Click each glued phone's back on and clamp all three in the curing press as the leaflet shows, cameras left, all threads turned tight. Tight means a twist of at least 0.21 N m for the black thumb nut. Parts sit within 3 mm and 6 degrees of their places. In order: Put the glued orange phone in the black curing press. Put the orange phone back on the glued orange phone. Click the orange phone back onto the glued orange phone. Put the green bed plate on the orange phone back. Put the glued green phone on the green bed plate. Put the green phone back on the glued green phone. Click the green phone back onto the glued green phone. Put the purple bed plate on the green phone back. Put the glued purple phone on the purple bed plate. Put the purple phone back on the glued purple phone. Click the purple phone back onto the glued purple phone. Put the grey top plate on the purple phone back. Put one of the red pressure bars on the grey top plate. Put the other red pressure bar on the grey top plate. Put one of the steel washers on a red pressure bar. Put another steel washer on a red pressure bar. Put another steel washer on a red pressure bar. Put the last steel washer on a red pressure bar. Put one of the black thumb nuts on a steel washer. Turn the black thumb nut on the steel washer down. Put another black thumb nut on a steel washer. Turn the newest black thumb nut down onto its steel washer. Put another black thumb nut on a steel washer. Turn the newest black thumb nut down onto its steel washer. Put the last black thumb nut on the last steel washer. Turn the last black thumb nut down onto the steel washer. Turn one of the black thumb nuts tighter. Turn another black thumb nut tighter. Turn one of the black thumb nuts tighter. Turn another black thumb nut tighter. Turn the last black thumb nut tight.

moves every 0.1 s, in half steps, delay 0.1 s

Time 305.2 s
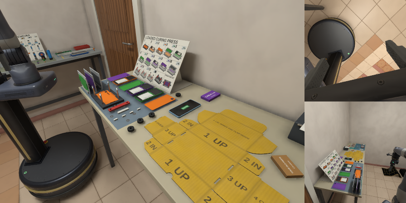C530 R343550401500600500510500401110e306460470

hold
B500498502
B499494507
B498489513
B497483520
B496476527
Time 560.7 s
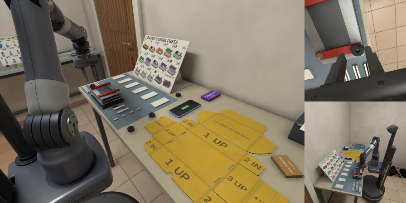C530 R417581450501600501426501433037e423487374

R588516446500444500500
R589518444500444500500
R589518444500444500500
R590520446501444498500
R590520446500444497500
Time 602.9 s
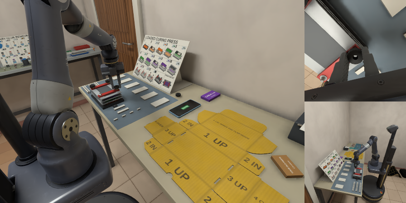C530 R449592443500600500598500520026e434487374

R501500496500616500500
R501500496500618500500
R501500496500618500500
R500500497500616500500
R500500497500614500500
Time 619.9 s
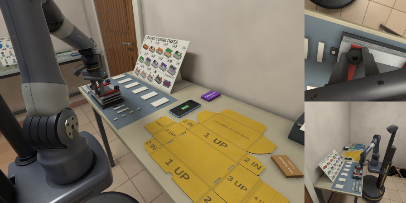C530 R430592429501600501406500535027e427483362

R501502498500508500500
R501500498500548500500
R501500498500592500500
R501500498500612500500
R503500497500616500500
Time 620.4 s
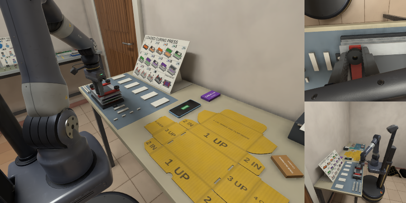C530 R431592429501600500430500572027e427483362

R503500497502618501500
R501500496502618501500
R501500496500616500500
R500500497500614500500
R500500497502616501500
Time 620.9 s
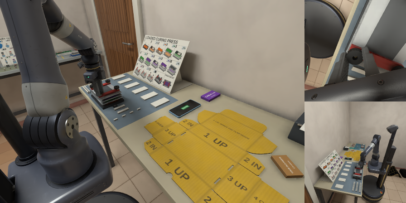C530 R431592429501600500521500598027e427483362

R500500497502616501500
R500500497500616500500
R500500497500616500500
R500500497500614500500
R500500497500618500500
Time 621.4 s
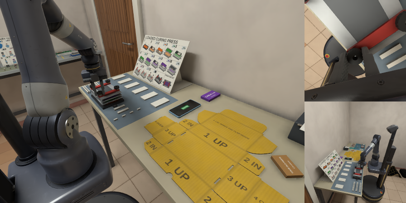C530 R430593428500600500599500517027e427483362

R500500497502618501500
R500500497500616500500
R500500497500614500500
R500500497502614501500
R500500497500616500500
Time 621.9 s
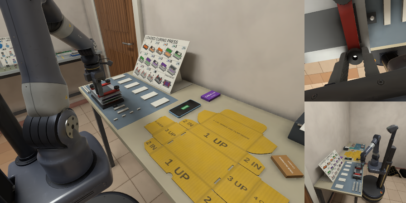C530 R430593429500600500561500420027e427483362

R500500497500618500500
R500500497502616501500
R501500498500616500500
R501500498500618500500
R501500498500616500500
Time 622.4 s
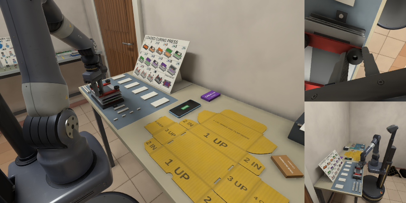C530 R430593429500600500457500410027e427483362

R501500498500616500500
R501500498500608500500
R501500498500568500500
hold
hold
